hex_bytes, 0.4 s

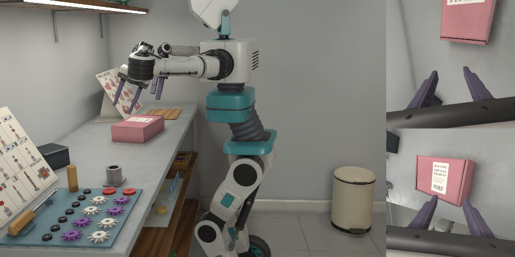R -200 335 1971, -18 83 -53, 24 56 79, 60. L -307 325 1639, -43 89 14, 90 44 -4, 60. Base. Camera 512, -1 25 97, 100 3 0

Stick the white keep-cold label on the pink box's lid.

80685776080080080087578E7B77D37D48027B0878800800800
